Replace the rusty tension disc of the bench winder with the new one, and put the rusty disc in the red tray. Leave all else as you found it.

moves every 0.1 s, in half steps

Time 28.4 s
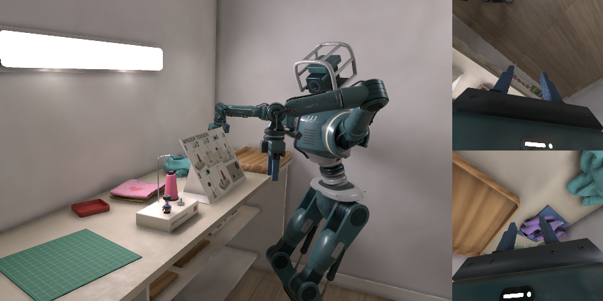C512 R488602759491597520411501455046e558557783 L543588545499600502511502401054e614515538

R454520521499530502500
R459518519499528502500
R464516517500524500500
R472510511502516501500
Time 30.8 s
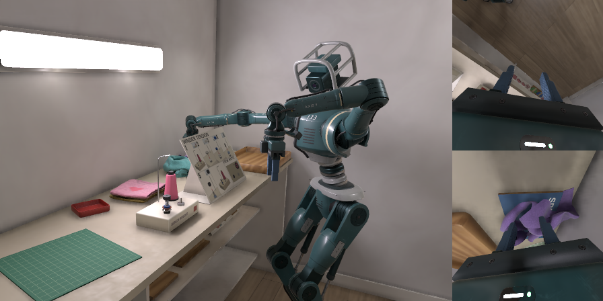C512 R458621776508594532403501523046e527563758 L543588545499600502511502401054e614514538

R492526523502508501500
R492518516
R494510511502502501500
R498504506
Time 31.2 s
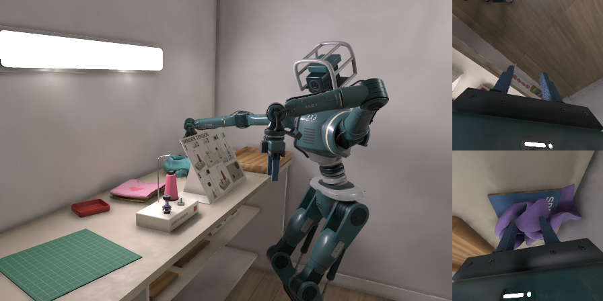C512 R456625779509594533403501526046e524565754 L543588545499600502511502401054e614514538

hold
hold
R500504500
R501510503
R501516504
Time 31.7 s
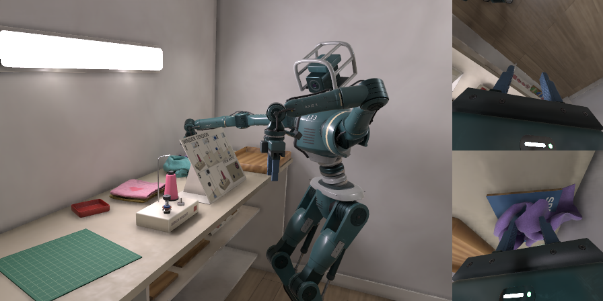C512 R457626779509594533403500526046e524566754 L543588545499600502511502401054e614514538

R502518505
R503518503
R502516505
R501514504
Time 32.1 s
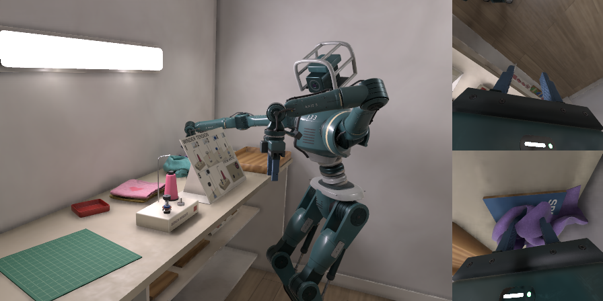C512 R457629780509594533403500526046e524567753 L543588545499600502511502401054e614514538

R501512503
R501506503
R501502503
hold
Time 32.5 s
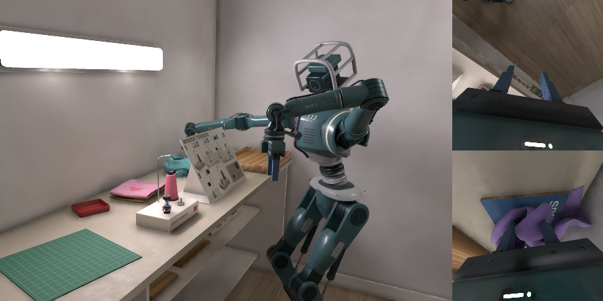C512 R457631781509594533403500526046e524568753 L543588545499600502511502401054e614514538

hold
R500500500500502500496
hold
R498500499500500500496
